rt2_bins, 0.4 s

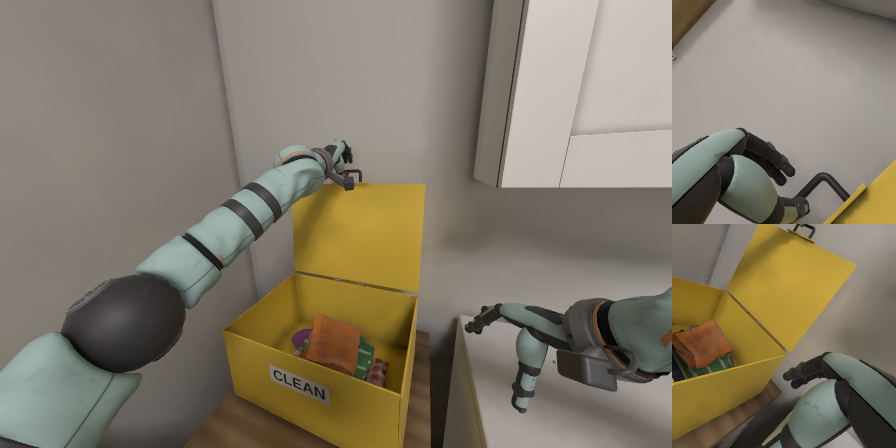R 518 -153 251, 15 27 -95, 98 10 18, 81, tips 12 -11 103, 18 88 104, 3 90 105. L 832 62 499, 85 -24 -47, -45 13 -88, 23, tips 13 -22 105, 18 -57 106, 4 -57 105. Base. Head 8 -2. Camera 254 11 511, 95 14 -26, 13 -99 -4

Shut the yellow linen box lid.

0 128 128 128 128 128 128 1 128 128 128 128 128 128 128 128 128 135 126 124 128 128 128 181 128 128 128 128 128 128 128 128 128 128 128 128 128 128
